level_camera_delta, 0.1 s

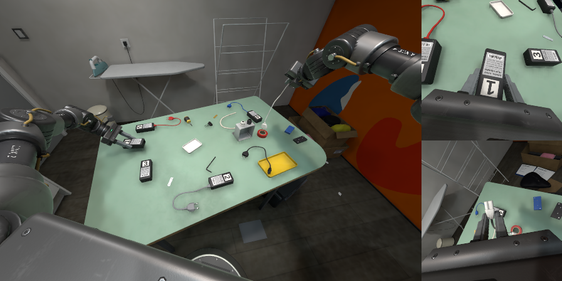R 365 281 642, 6 64 77, 82 40 -40, 14. L -436 561 528, 73 68 3, 4 0 -100, 50. Base. Head 14 46. Camera 613, 0 72 70, 100 0 0

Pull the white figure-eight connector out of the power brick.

R522500517504513514493 L498523500500499500490 B500500500 E499500
